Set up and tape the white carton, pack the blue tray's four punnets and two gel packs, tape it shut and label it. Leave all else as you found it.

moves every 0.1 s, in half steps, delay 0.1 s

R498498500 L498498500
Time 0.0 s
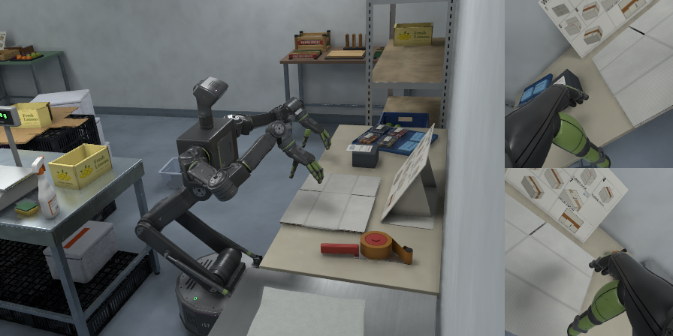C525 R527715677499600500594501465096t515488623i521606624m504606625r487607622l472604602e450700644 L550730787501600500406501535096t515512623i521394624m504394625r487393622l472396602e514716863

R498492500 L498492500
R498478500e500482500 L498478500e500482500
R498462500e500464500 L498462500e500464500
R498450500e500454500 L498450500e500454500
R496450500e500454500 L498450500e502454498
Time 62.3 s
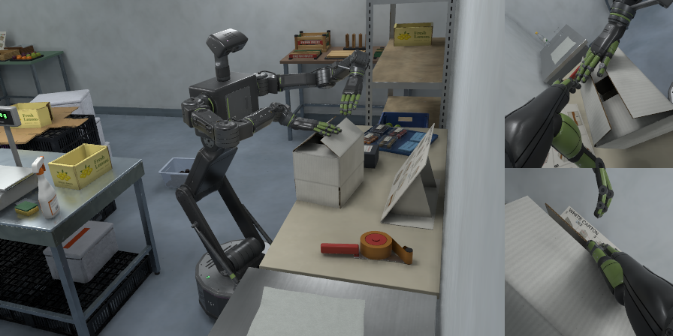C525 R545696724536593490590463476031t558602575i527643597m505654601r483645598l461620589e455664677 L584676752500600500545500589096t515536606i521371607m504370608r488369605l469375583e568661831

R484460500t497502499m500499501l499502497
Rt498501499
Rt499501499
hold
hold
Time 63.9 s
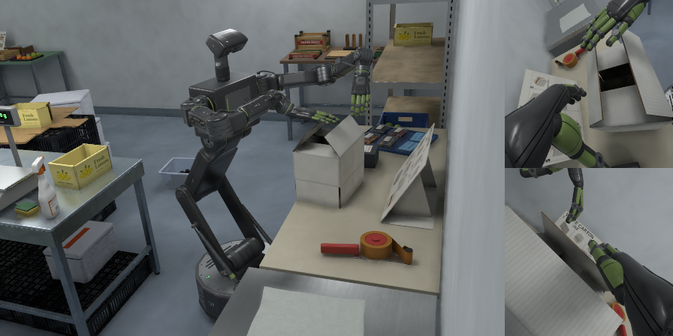C525 R543687720533594492591466478029t556604574i527643597m505653602r483645598l460623585e450654675 L590674755489598518514484598096t515523617i521389621m504388622r488389619l472390598e568657827

R503496490 L533492524528448505500t500495503i500510502m500512501r500511501l500509506
R501498488 L535494530530442506500t500493504i500510501m500513500r500512500l501508504
R502498486500502500500 L538496539530438504500t500493504i500513500m500512500r500512500l501509504
R504496486 L541500547530434502500t500489504i500512500m500512500r500511500l500508503
R506496487 L542506555530430500500t500489502i500512500m500512500r500512500l500508503
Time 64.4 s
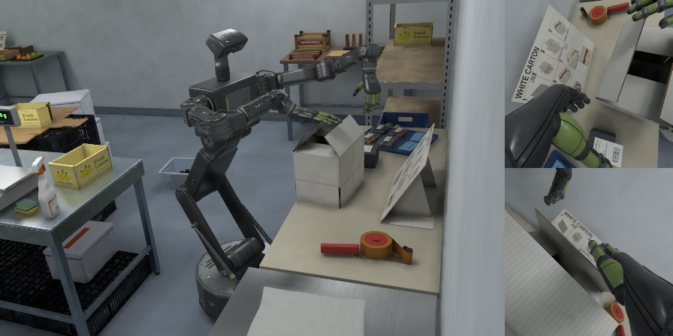C525 R545687717532594492591467477029t556604574i527643597m505653602r483645598l460623585e449654675 L600673763469590531467459585092t515515622i521407625m504408625r488409622l472404606e567651824

R506496485 L544510566529428495500t500490501i500511500m500512500r500511500l500509501
R504496482502502500500 L545514576527426491500t500487500i500505500m500505500r500505500l500507501e501490522
R504496482 L546518584528422489500t500488500i500504500m500504500r500503500l500505500e498496530
R506496483 L547520590526420485500t500488500i500502500l500505500e500500532
R506496483500500502500 L545522592524422483500t500488500e500504532
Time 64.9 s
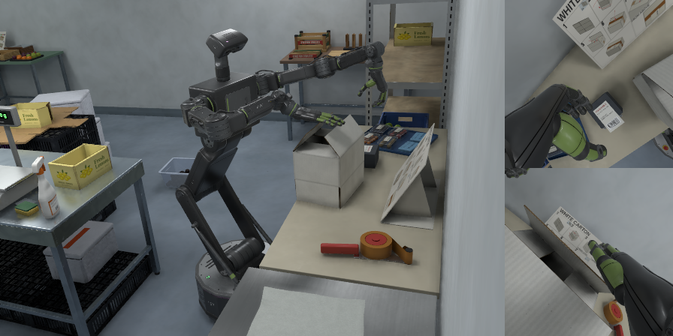C525 R547686712532594492591467476029t556604574i527643597m505653602r483645598l460623585e449654674 L612677782451583525422445530060t515496624i521421625m504421625r488421622l472416609e567648829

R506498483 L545522594521424480500t500495500i500504500m500502500e500506534
R506496483500502500500 L543520594519424478500t501484498i500510498m500505499
R504496482 L541516590517428474500t500497500i500502500m500501500
R502496486 L536514583517434474500i500496500m500499500
R502498486 L533512579515436474500
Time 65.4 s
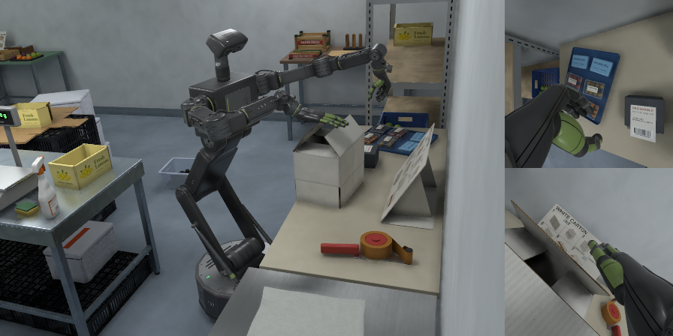C525 R550686708531595492591468475029t556604574i527643597m505653602r483645598l460623585e448654674 L625683807455589505417461460037t516479624i521429624m504426625r488422622l473420609e567650839

R504498486 L529508572513440473500
R503496488 L526504566511446475500
R501496490500502502500 L523500561509450475500
R501496488 L519498557509454475500
R503496488 L516496552509458477500
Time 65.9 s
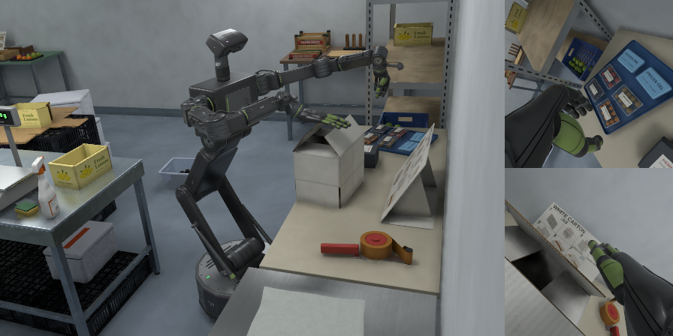C525 R551686705530595492591469475029t556604574i527643597m505653602r483645598l460623585e448654674 L635686826477597497446485417045t515483624i521423625m504424625r488422622l473420609e566652844

R503498488 L512494548509460479500
R501498488 L511494546509462479500e500494498
R501498490e504494502 L509494541506466481500
R501496494 L503492525504480486500
L499496508
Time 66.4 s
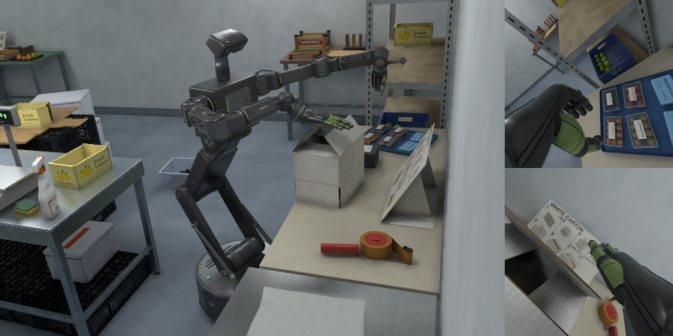C525 R553685701530595492592469474029t556604574i527643597m505653602r483645598l460623585e448654674 L640685840498600499478499402045t515483624i521423625m504424625r488422622l473420609e566652846

R496498500 L496498500
hold
hold
B501498500
B503494500
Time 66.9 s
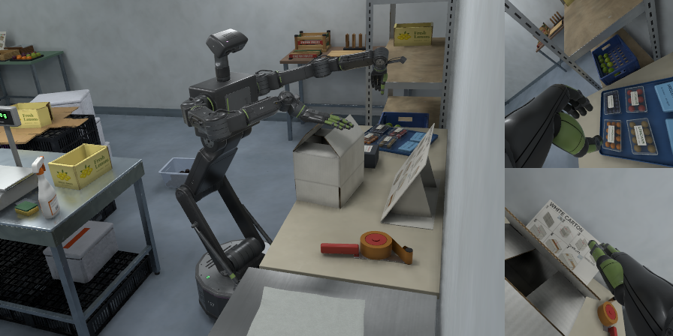C525 R553685701530595492592469474029t556604574i527643597m505653602r483645598l460623585e448654674 L640685841500600500481500402045t515483624i521423625m504424625r488422622l473420609e566652846

B505489500
B506484501
B508479501
B510475501
B512471500
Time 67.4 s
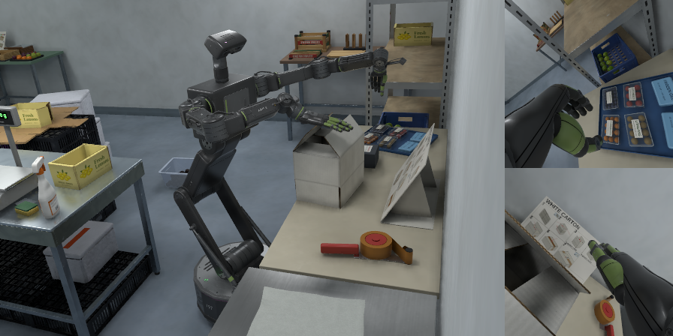C525 R551685695530595491592469474029t556604574i527643597m505653602r483645598l460623585e446654667 L638685834500600500481500402045t515483624i521423625m504424625r488422622l473420609e563652839

B514467501
B516464501
B517460501
B518456501
B520452501
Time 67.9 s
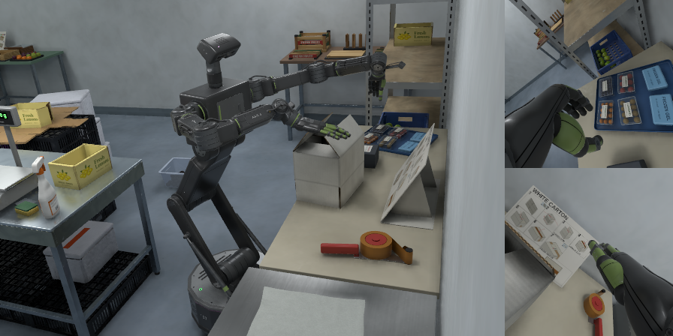C525 R545685676530595492592469475029t556604574i527643597m505653602r483645598l460623585e440654648 L632685816500600500481500402045t515483624i521423625m504424625r488422622l473420609e557652821

B522448501
B523446502
B524443502
B524441501
B525438501
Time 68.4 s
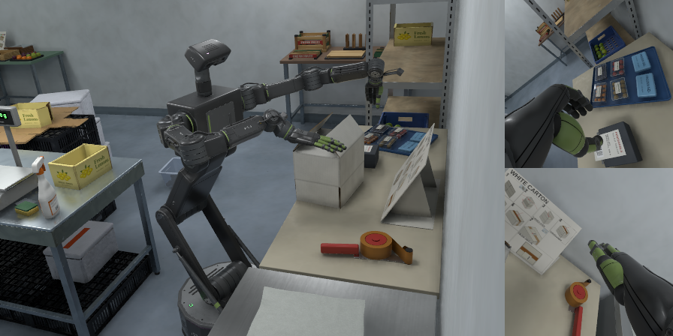C525 R536685647530595492592469475029t556604574i527643597m505653602r483645598l460623585e432654619 L622685787500600500482500402045t515483624i521423625m504424625r488422622l473420609e547652792

B527436502
B528435502
B528433502
B528433502
B528432502
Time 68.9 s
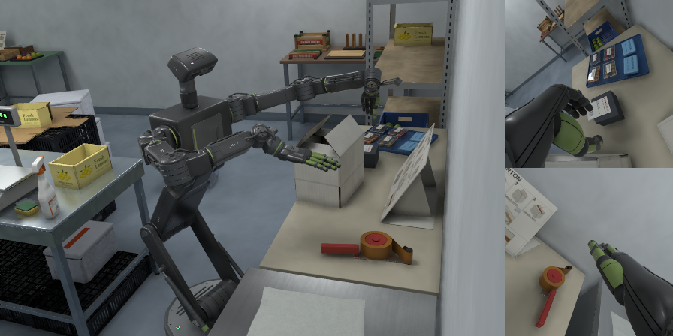C525 R525685611530595492592469476029t556604574i527643597m505653602r483645598l460623585e421654583 L610685752500600500482500402045t515483624i521423625m504424625r488422622l473420609e536652757

B528432502
B529431502
B529431502
B529431502
B528433502
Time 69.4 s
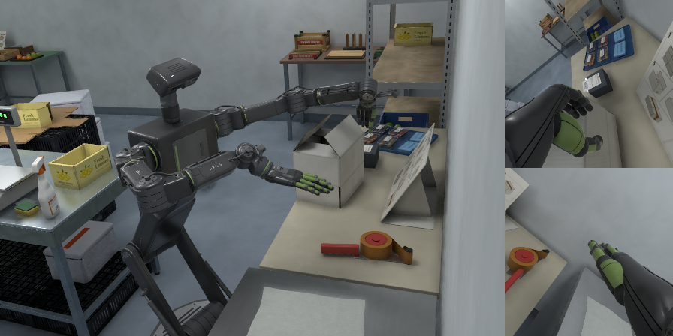C525 R514685574530595492592469477029t556604574i527643597m505653602r483645598l460623585e410653544 L598685715500600500483500401045t515483624i521423625m504424625r488422622l473420609e523652719

B528433501
B527435501
B527436502
B526439502
B525440502
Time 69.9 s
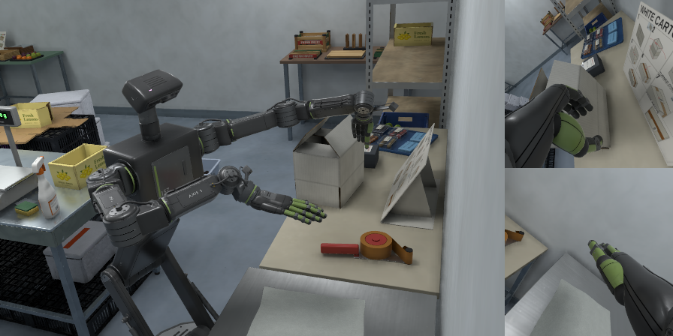C525 R503685537530595493592469477029t556604574i527643597m505653602r483645598l460623585e400653506 L586685679500600500484500401045t515483624i521423625m504424625r488422622l473420609e512652682

B523443501
B523445501
B522449501
B520452502
B518456502
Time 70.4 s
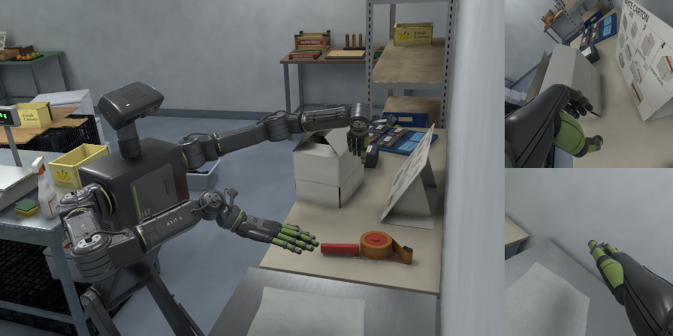C525 R494685505530595493592469478029t556604574i527643597m505653602r483645598l460623585e391653474 L577685648500600500484500401045t515483624i521423625m504424625r488422622l473420609e502652651

B517459501
B516463501
B514467501
B512471501
B510475500
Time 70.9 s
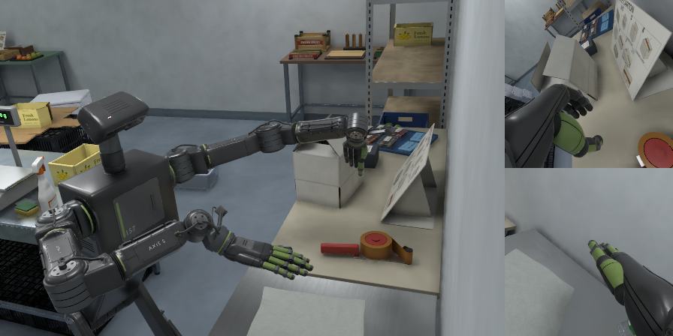C525 R488685483530595493592469478029t556604574i527643597m505653602r483645598l460623585e385653452 L570685626500600500485500401045t515483624i521423625m504424625r488422622l473420609e495652629

B508480500
B506484501
B505489501
B503493500
hold
